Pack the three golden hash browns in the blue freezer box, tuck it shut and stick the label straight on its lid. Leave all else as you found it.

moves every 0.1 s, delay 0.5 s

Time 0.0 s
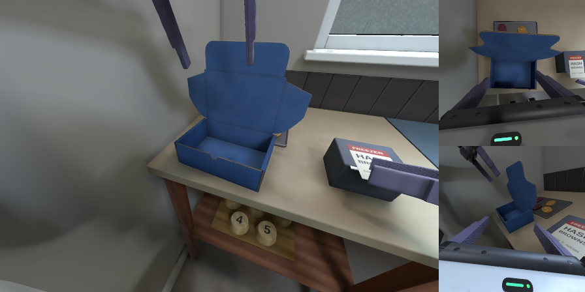C538 R560544293431524569571542557128e611594211 L498514339519593533596490472128e430468269 E516538

hold
E491500
E467501
E434501
E401502
E376503
E364503
E366503
E383503
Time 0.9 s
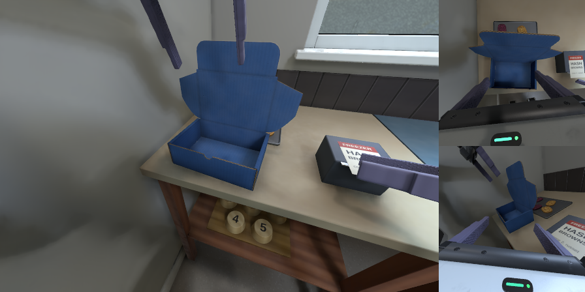C538 R552544299424524560564542565128e612594224 L485514338515593535598490483128e426468260 E509538

E412502
E448501
hold
hold
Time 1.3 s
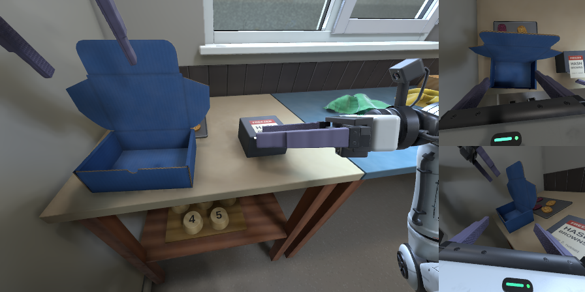C538 R507543316404524511521542589128e598594284 L430514314495593538592490537128e420468217 E478539

hold
hold
hold
hold
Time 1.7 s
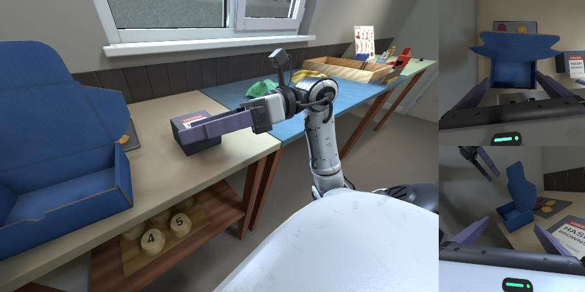C539 R481543315405524482493542591128e577594311 L407514290484593534577490563128e427467194 E461539

hold
B495500499
B486500496
B476500494
B467500492
B459500490
B452501488
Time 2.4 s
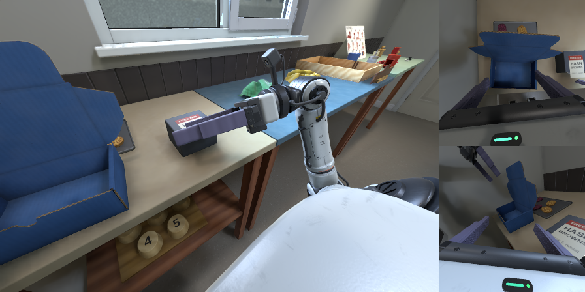C539 R480543315405524481493542591128e576593311 L407514289484593534576490564128e427467193 E460539

B446501486
B441501485
B437501484
B434501483
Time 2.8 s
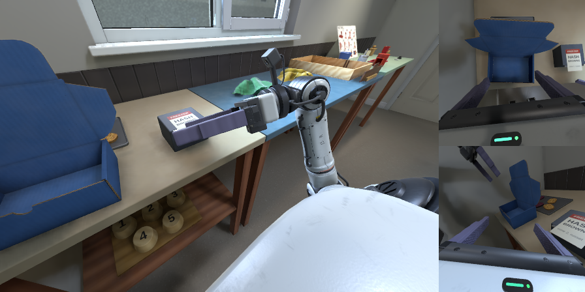C539 R480543315405524481493542591128e576593311 L407514289484593534576490564128e427467193 E460539

B431501482
B431501482
B432501483
B434501484
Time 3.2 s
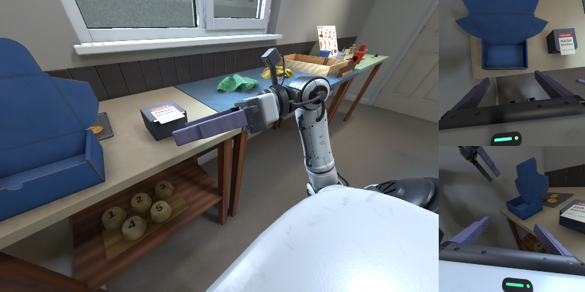C539 R480543315405524481493542591128e576593311 L407514289483593534576490564128e427467193 E460539

B437501484
B441501485
B447501486
B454501488
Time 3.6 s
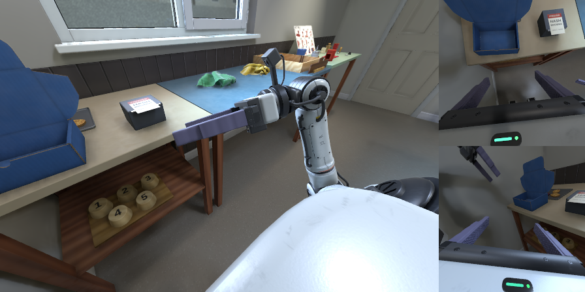C539 R480543315405524481493542591128e576594312 L407514289483593534576490564128e427467193 E460539

B461500490
B469500493
B478500495
B487500497
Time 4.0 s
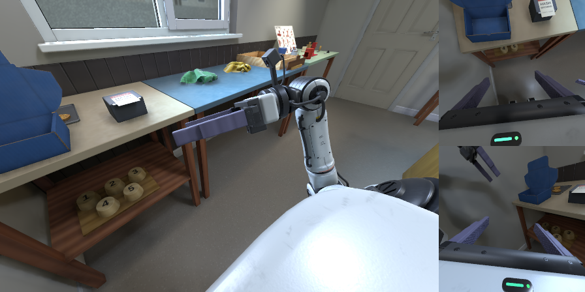C539 R480543315405524481493541591128e576594312 L407514289483592534576490564128e427467193 E460539

B496500497
B503500493
B507500486
B511500476
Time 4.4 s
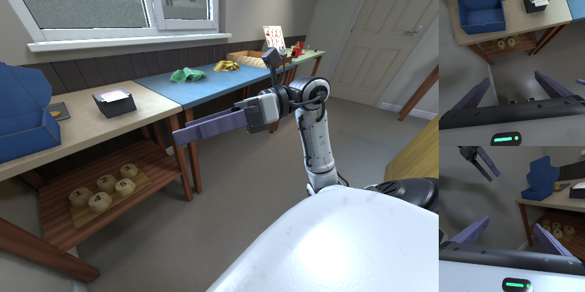C539 R480543315405524481493541591128e575594312 L407514289483592534576490564128e427467193 E460539

L501500501 B514499467
B518499458
R501500501 B521499450
B525499443
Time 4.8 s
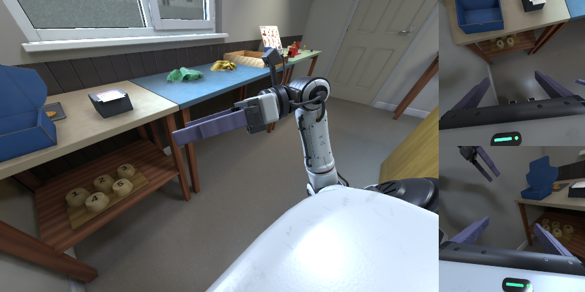C539 R480543315405524481493542591128e576594312 L407514289483593534576490564128e427467193 E460539

B527499437
L500500501 B530498432
B532498427
L501500501 B533497424
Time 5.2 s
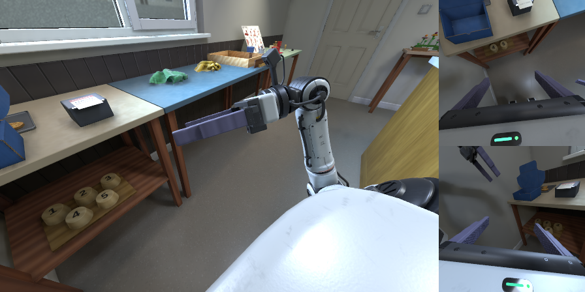C539 R480543315405524481493542591128e576593312 L407514289483593534576490564128e427467193 E460539

B534497421
R501500500 B535497419
B536498419
B535498420
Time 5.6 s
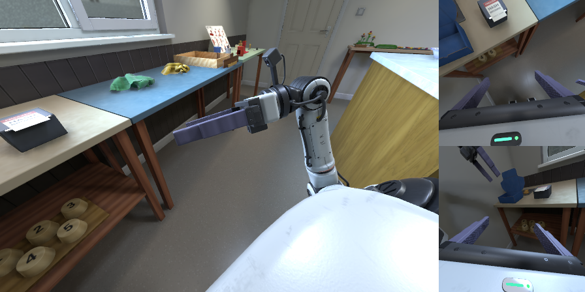C539 R480543315405524481493542591128e576593312 L407514289483593534576490564128e427467193 E460539

B534498422
B533497424
B531497428
B529498433
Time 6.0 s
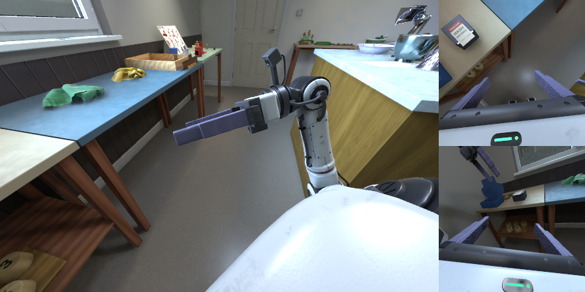C539 R480543315405524481493542591128e576593311 L407514289483593534576490564128e427467193 E460539

B526499439
B524499446
B521499453
B517499461
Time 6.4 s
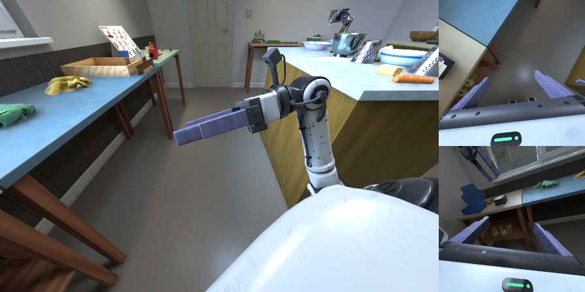C539 R480543315405524481493542591128e576593311 L407514289483593534576490564128e427467193 E460539

R499500499 L500500499 B513500470
B509500479
L499499499 B505500488
L499499499 B503500497
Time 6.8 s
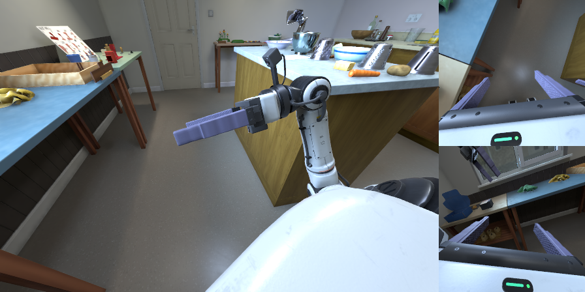C539 R480543315405524481493542591128e576593311 L407514289483593534576490564128e427467193 E460539

B506500508
R499500500 B513500519
B522501530
R498501501 L498502500 B530501541
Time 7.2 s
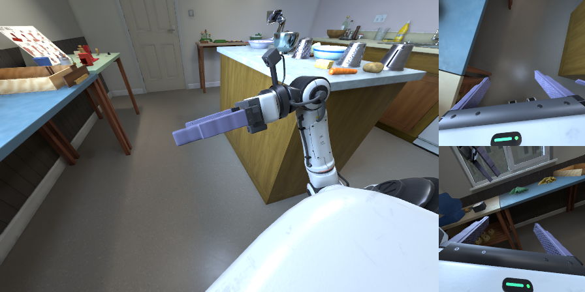C539 R480543315405524481493542591128e576593311 L407514289483593534576490564128e427467193 E460539

B537502550
B543502558
R499500500 B548503565
B552503571
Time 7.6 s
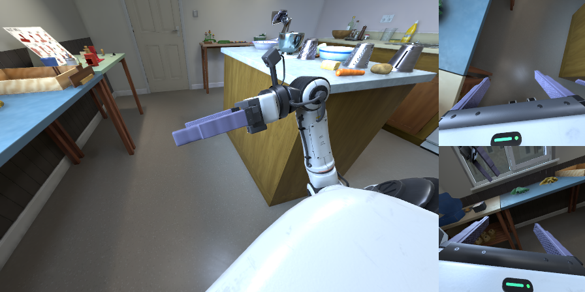C539 R480543315405524481493541591128e575594312 L407514289483592534576490564128e427467193 E460539

L499500499 B555504575
B556504578
B557504579
B557504578
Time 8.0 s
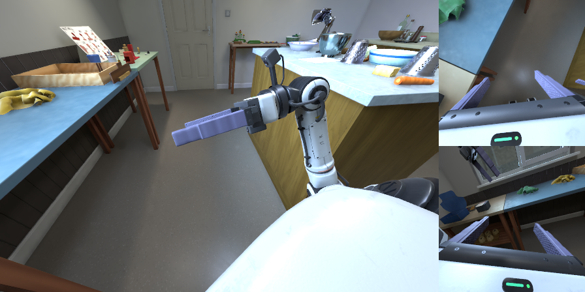C539 R480543315405524481493542591128e575593312 L406514289483592534576490564128e427467193 E460539

B555504575
B552504572
B548503567
B543503560
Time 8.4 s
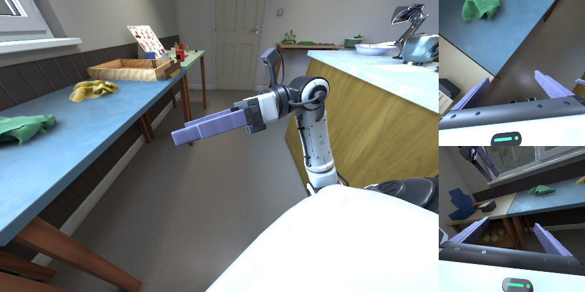C539 R480543315405524481492542591128e576593312 L406514288483593534576490564128e427467192 E460539

L501500500 B537502551
B531501542
L501499500 B523500532
B515500521
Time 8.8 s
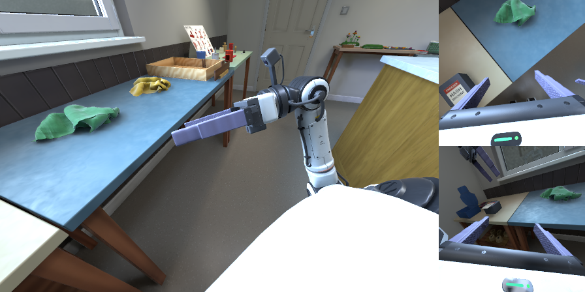C539 R480543315405524481492542591128e576593312 L406514288484593534576490564128e427467192 E460539

L502499500 B507500510
R502499500
R502500500 L501500500
hold
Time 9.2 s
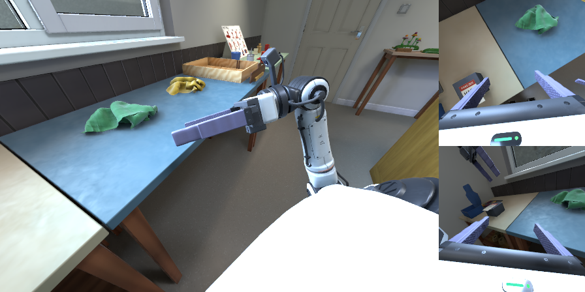C539 R480543314405524481493542591128e576593312 L406514289484593534576490564128e427467192 E460539

hold
hold
hold
hold
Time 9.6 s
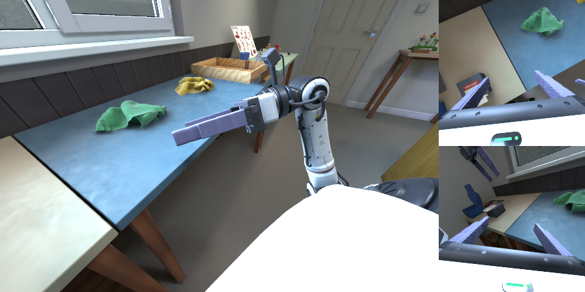C539 R480543315405524481493542591128e576593312 L407514289483593534576490564128e427467193 E460539

E509499
E531497
E562495
E595492
E622490
E642488
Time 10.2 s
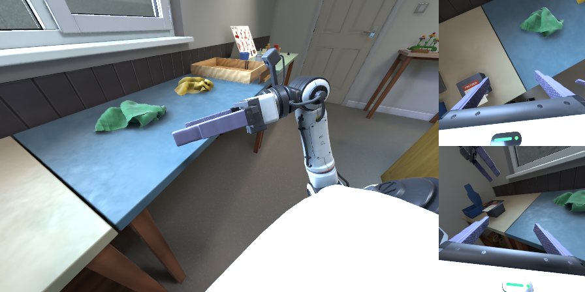C539 R480543315405524481493542591128e576594311 L407514289483593534577490564128e427467193 E460539

E651487
E650487
E637488
E615490
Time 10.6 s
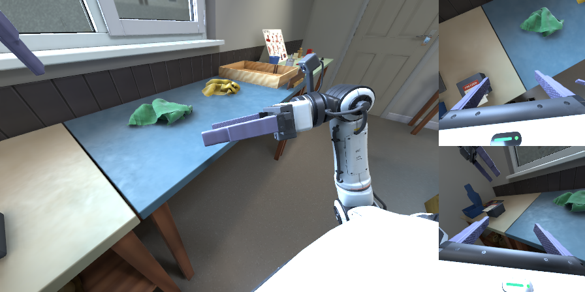C537 R505544316403524508518542589128e596594287 L427515312494593537591490540128e420468214 E476538

E585493
E551496
hold
hold
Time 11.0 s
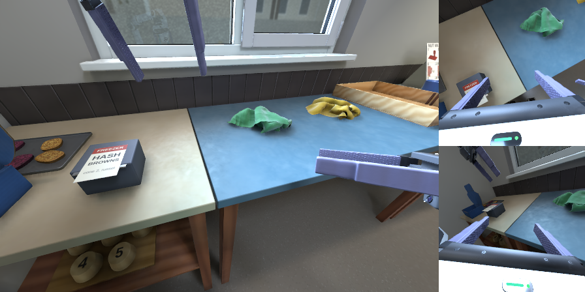C534 R557545295428524565568542561128e612595217 L492516338517593534597490478128e428469264 E513534

hold
hold
hold
hold
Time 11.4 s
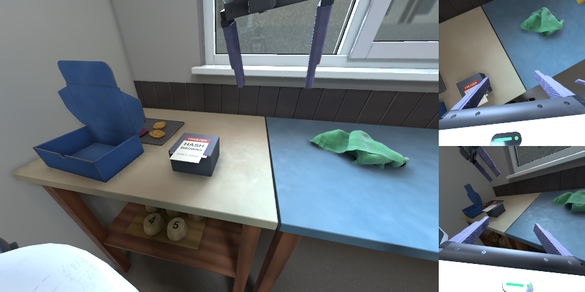C533 R577546271455524586585542533128e601596178 L531516334528593526583490445128e445470287 E533533

R503499494500501499500 L489504502501499500460e485503506
R506498488500503498500 L476509504502499499460e468509514
R508495484498505497500 L461514507503498498460e451517520
R510492482496507496500 L451518509504497497500e441527525
R511489483494509494500 L446519509504496498500e439537527
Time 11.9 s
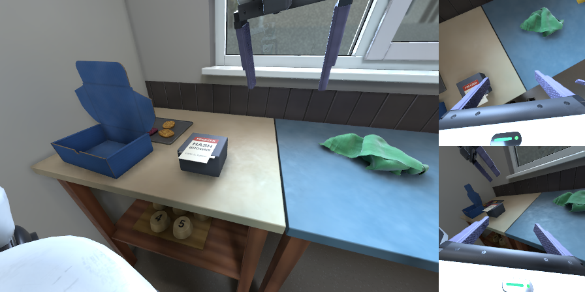C532 R577546269456524587585542531128e600596176 L533516333528593525582490443128e446470288 E534533

R511487487493510494500 L445520509505496498460e443546526
R510487493492510495500 L445520509505496498460e448554524
R509487497492509495500 L444520509505496499462e454560521
R509486502492506495500 L443520509505496499500e460564516
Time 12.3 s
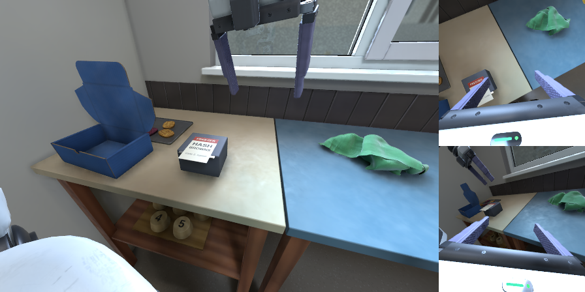C532 R581544263464528589589539524128e602593173 L518522336530590530583490446114e426477296 E534533

R509486507493504495500 L443520509505496499500e466565509
R510488513494501494500 L443520509504495500500e470563501
R511490518495498493500 L445520508504495501500e474559494
R512493518497496495500e500451484 L456516507503496501500
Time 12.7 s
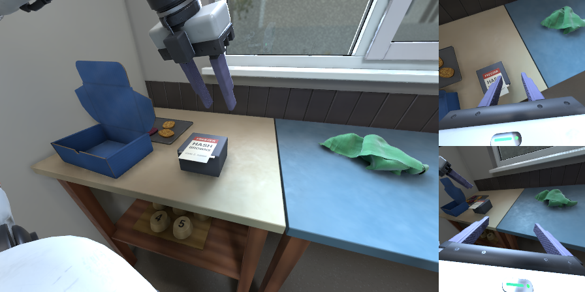C532 R586538259480541589594532506128e612577166 L494530340532586540586491450035e403500306 E534533

R511495516499496496500e504478504 L467512505502497501500
R509497516499495496500e511499524 L474510504502498501500
R508497516499494496500 L475510504
R510498521499491495500 L466513505502498501500
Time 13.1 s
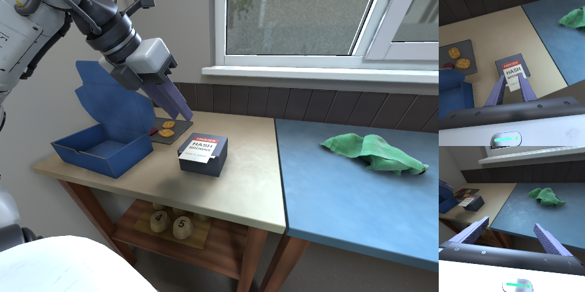C532 R590533264486552585597524502128e617551157 L470539343531582549589493455036e389529307 E534533

R514500528499487493500 L454518506504496500500e486540471
R516502533499483492500 L447520509505495500500e482542458
R517503533499482492500 L444520510505495500500e483534449
R517503531500483492500 L448518510505496501500e486525448
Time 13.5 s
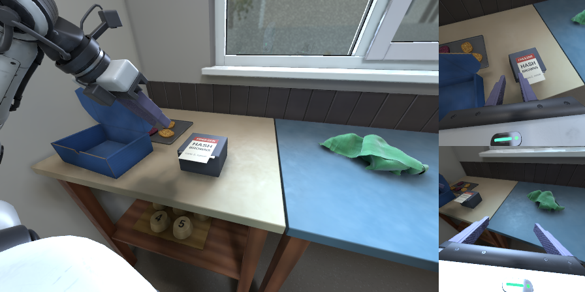C532 R594531271483555582598518509128e620547164 L457543345529580552590494458036e383541301 E534533

R515502528500485493500 L456516509506497501500e493521456
R512502522500489495500 L470516509505497501500
R508501516500493496500 L484518508
R505500509501497497500 L494514505501499500500
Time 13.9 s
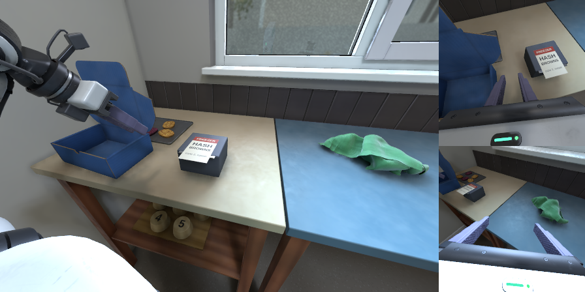C532 R601532284470559575595508532128e624551186 L435552349526576559593497463036e376558284 E534533

R502499503501499499500
L500501500
hold
R500500500
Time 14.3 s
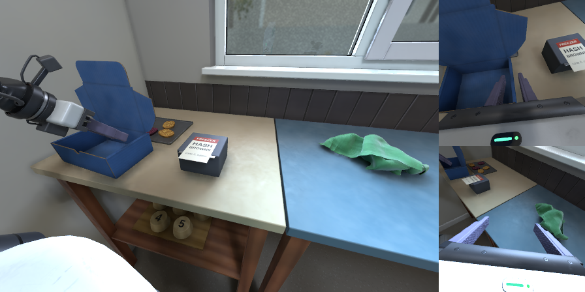C532 R606533294461562568587501549128e623549201 L421559353523572565594500466036e374566269 E534533

L502505502
L504512504
L504517506
L503518507e502507494
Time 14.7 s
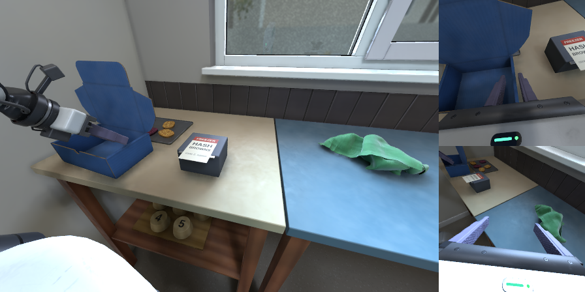C532 R606532295461561569587500550128e623549201 L421560353523572565594500467036e375567268 E534533

L503517507
L502515506
L502511504
L501505502
hold
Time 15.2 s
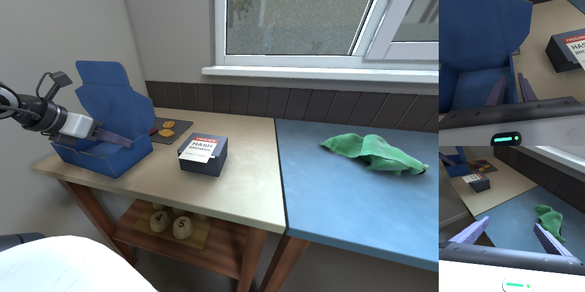C532 R606532295461561569587500549128e623549201 L422566355523572565594500467036e375569265 E534533

hold
L500499500500500500473
hold
L500500500
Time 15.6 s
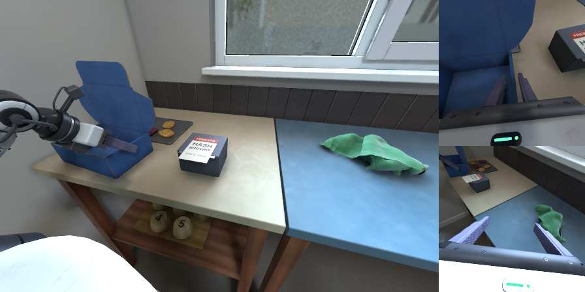C532 R606533295461561569587500549128e623549201 L423572357523572565594500467036e375570264 E534533

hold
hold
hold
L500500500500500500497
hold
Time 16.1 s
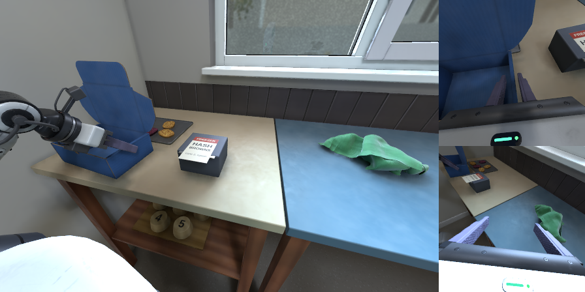C532 R606533295461561569587500549128e623549201 L423572358523572565594500467012e375570264 E534533

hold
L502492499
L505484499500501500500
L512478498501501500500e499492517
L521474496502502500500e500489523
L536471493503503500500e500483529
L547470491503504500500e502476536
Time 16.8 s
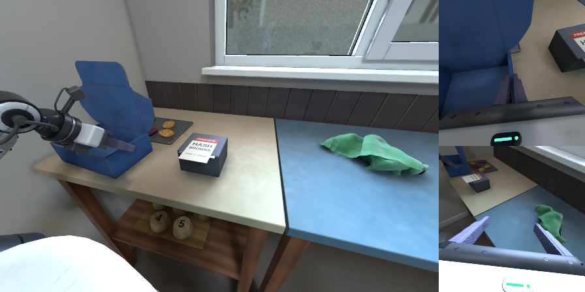C532 R606533295461561569587500549128e623549201 L423570357523572565594500467010e375569265 E534533

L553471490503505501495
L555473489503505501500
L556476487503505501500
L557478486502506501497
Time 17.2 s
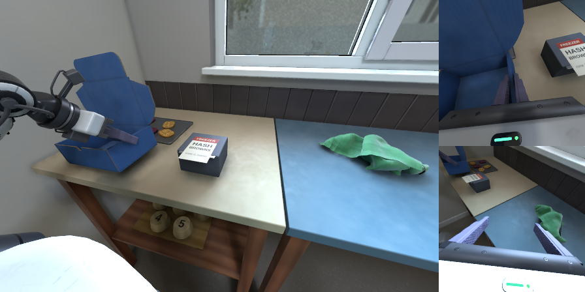C532 R606532295461561569587500549128e623549201 L433560356525570566593500464013e375563274 E534533

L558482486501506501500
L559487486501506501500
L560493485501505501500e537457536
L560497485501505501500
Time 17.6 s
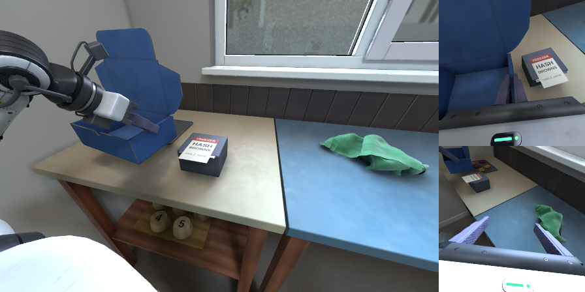C532 R606532295461561569587500549128e623549201 L456548351529568567591504458010e378548293 E534533

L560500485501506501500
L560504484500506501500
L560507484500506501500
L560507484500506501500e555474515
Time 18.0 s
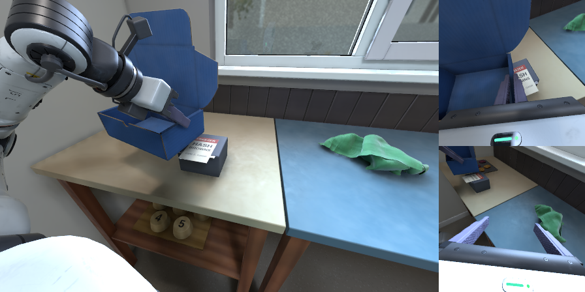C532 R606532295461561569587500549128e623549201 L482542344533568565587506451010e393528311 E534533

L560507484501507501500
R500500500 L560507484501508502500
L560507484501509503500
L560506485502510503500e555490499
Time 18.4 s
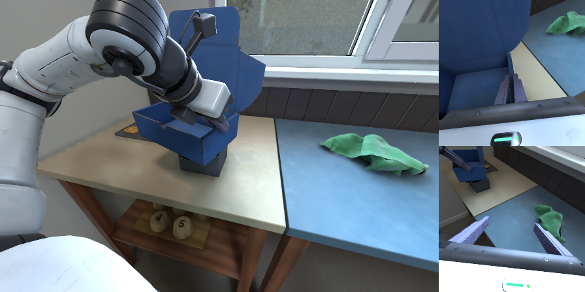C532 R606532295461561569587500549128e623549201 L508544338536569563583507444010e416514323 E534533

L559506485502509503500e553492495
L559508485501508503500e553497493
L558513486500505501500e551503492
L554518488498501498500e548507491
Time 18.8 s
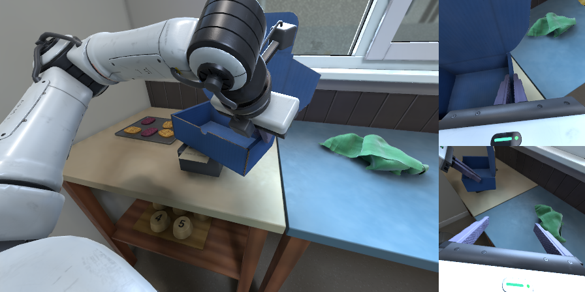C532 R606533295461561569587500549128e623549201 L534547331540570559576510436010e441506326 E534533

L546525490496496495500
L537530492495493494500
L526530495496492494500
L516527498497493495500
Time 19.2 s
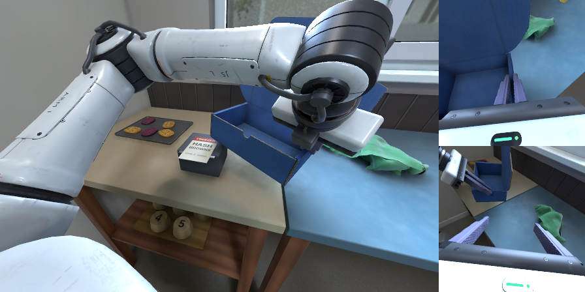C532 R606532295461561569587500549128e623549201 L560552324543572555569514428010e465505323 E534533

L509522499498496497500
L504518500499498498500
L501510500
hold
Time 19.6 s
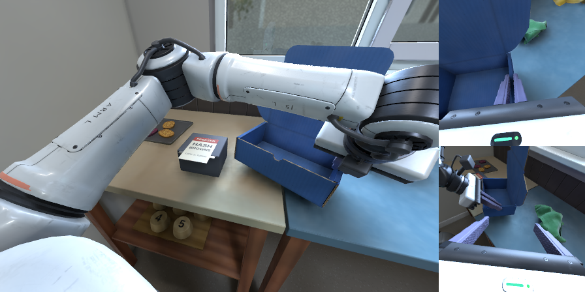C532 R606533295461561569587500549128e623549201 L576564320543572554575504434010e481511320 E534533

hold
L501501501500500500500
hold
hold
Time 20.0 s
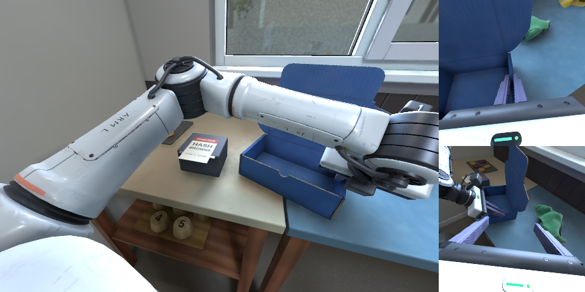C532 R606533295461561569587500549128e623549201 L579570320544571555578500438010e485515320 E534533

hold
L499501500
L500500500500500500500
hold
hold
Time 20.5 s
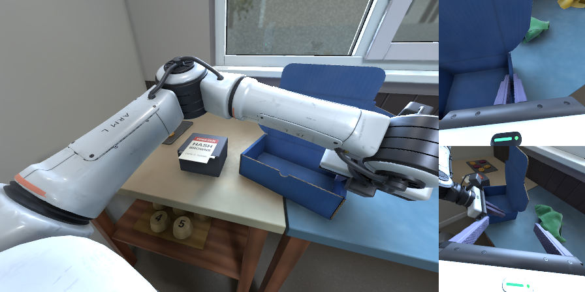C532 R606533295461561569587500549128e623549201 L580570320544570556578500438010e485515320 E534533

hold
L500500500500500500540
L500500500500500500540
L500500500500500500540
L500500500500500500540
L500500500500500500540
L500500500500500500540
L500500500500500500524
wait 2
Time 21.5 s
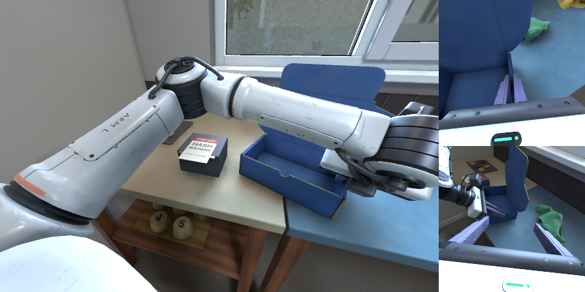C532 R606533295461561569587500549128e623549201 L580570320544570556578500438022e485515320 E534533

hold
L500499500
L496494499498500501500
L491488499
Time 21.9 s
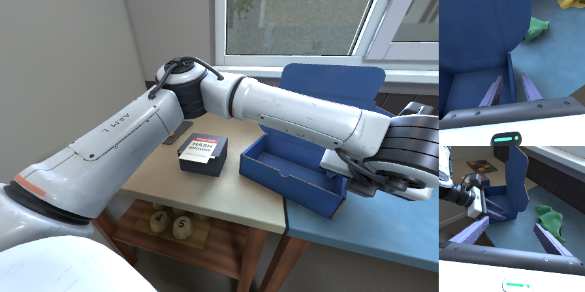C532 R606533295461561569587500549128e623549201 L580570320544570556578500438058e485515320 E534533

L486483504500498500500
L481481511501497500500
L473485521501496499500
L465489531501494498500
